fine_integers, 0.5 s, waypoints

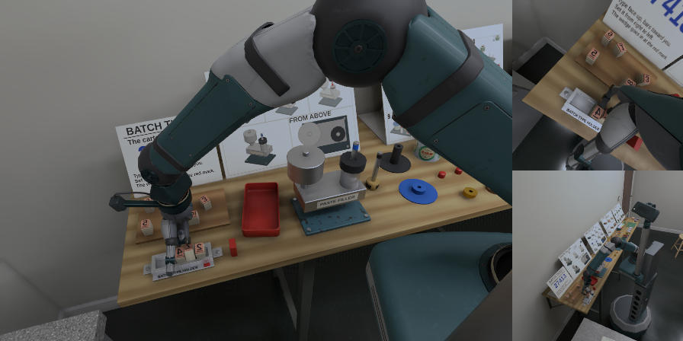R 181 556 44, -58 -6 -81, 80 15 -59, 60, tips 23 -13 123, 24 83 99, 7 41 65. Camera -148 335 576, 75 10 -66, 6 -100 -7
18080,55553,4368,-16999,-20179,6197,6026,2267,-1331,12257,2401,8256,9892,684,4133,6452

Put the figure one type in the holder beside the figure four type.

25996,58881,6962,-12672,-24404,6875,5927,1576,-1241,12260,2399,8281,9895,633,4061,6367
